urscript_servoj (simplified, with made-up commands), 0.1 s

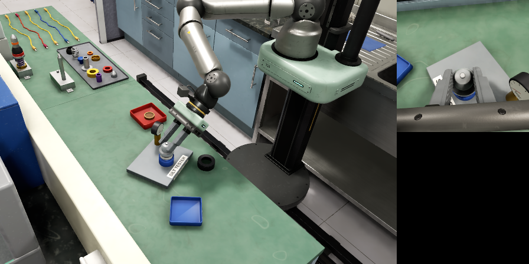R joints 51 96 72 120 -155 68 -93, 621 54 86, 76 1 -65, 1 -100 0, 28. Torso joints 507. Camera 1043 663 768, -50 -57 -65, -79 61 7
servoj([0.8851, 1.6746, 1.2620, 2.0940, -2.7130, 1.1835, -1.6201])
rq_move(190)
set_torso([0.507])

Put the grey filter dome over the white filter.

servoj([0.8817, 1.6787, 1.2566, 2.0904, -2.7201, 1.1829, -1.6165])
rq_move(197)
